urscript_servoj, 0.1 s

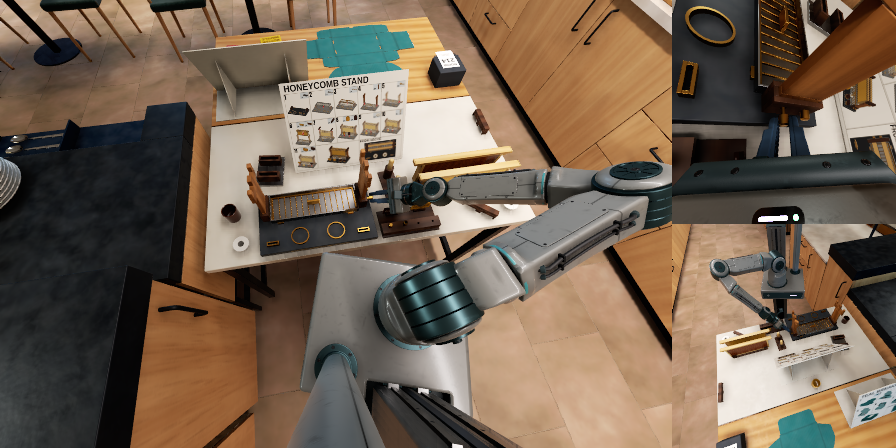R joints 60 76 49 131 -42 2 -112, 431 90 851, 20 73 -65, 81 25 53, 13. Torso joints 611. Base. Head 8 66. Camera -17 158 1599, 40 6 -91, 14 -99 0
servoj([1.0544, 1.3321, 0.8579, 2.2838, -0.7341, 0.0429, -1.9595])
rq_move(226)
set_torso([0.611])
set_base([0.000, 0.000, 0.0000])
set_head([0.1394, 1.1505])

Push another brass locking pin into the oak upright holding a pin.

servoj([1.0353, 1.3260, 0.8521, 2.2897, -0.7304, 0.0268, -1.9519])
rq_move(237)
set_base([0.000, 0.000, 0.0002])
set_head([0.1367, 1.1480])
